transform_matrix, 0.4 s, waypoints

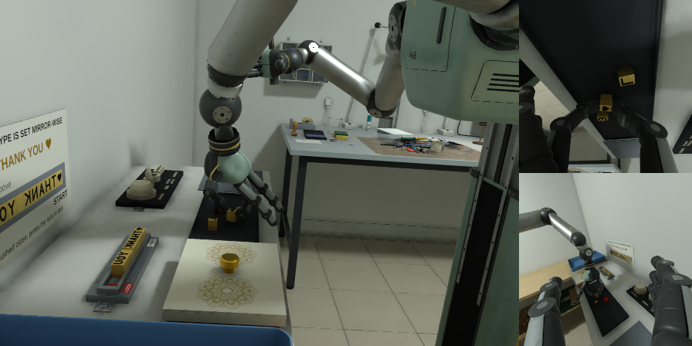R 454 -292 1124, 47 88 -7, 87 -47 -12, 126, tips 0 -75 145, 23 74 147, 0 74 147, -23 74 147. L 488 1 838, -13 -29 -95, 93 -37 -1, 13, tips 0 17 144, 23 -98 132, 0 -14 146, -23 -98 133. Base. Camera 474 819 1152, -5 -96 -27, -100 3 7
right matrix: 0.141 0.872 0.470 0.454 0.003 -0.475 0.880 -0.292 0.990 -0.123 -0.070 1.124; gripper: 0.126; thumb: 0.000 -0.075 0.145; index: 0.023 0.074 0.147; middle: 0.000 0.074 0.147; ring: -0.023 0.074 0.147
left matrix: 0.343 0.931 -0.127 0.488 0.883 -0.366 -0.294 0.001 -0.320 -0.012 -0.947 0.838; gripper: 0.013; thumb: 0.000 0.017 0.144; index: 0.023 -0.098 0.132; middle: 0.000 -0.014 0.146; ring: -0.023 -0.098 0.133
base: 0.000 0.000 0.000

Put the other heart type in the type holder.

right matrix: 0.139 0.872 0.470 0.454 0.004 -0.475 0.880 -0.292 0.990 -0.121 -0.070 1.124
left matrix: 0.266 0.955 -0.127 0.491 0.916 -0.292 -0.277 0.008 -0.302 -0.043 -0.952 0.872; gripper: 0.000; thumb: 0.000 0.010 0.141; index: 0.023 -0.088 0.139; middle: 0.000 -0.003 0.142; ring: -0.023 -0.089 0.140
